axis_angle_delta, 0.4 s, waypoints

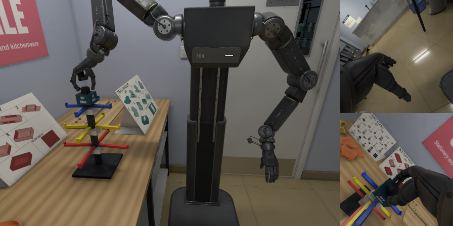R 272 -507 1172, 0 0 -100, 17 -99 0, 41, tips 12 13 104, 20 66 105, 5 66 106, -8 33 55, -18 32 50. L 171 268 716, 0 0 -100, -100 0 0, 81, tips 13 10 103, 18 -89 104, 3 -90 105, -11 -90 102, -24 -88 86. Base. Camera 1001 -115 1386, -92 -8 -39, -8 100 -2

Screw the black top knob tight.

right position: -1.2 -0.8 4.2; gripper: 4.4; thumb: 0.1 -0.2 0.0; index: 0.0 0.2 0.0; middle: 0.0 0.1 0.0; ring: 0.0 0.0 0.0; little: 0.1 0.0 -0.1
left position: 0.0 0.0 0.0; rotation: -0.57 -0.82 -0.04 0.1; thumb: 0.0 0.0 0.0
base: 0.0 0.0 0.0
